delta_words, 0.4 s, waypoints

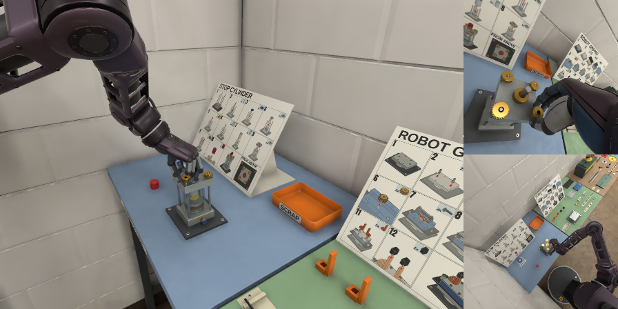R -110 330 556, 0 100 -1, 100 0 6, 14, tips 13 25 104, 20 51 105, 5 52 105, -8 34 51, -17 33 47. Base. Camera 1328, 0 44 90, 100 1 0

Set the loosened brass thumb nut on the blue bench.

R up 5 ccw 14 close 14t501515496i499495498m500492497r500500497l500500497 B500500500
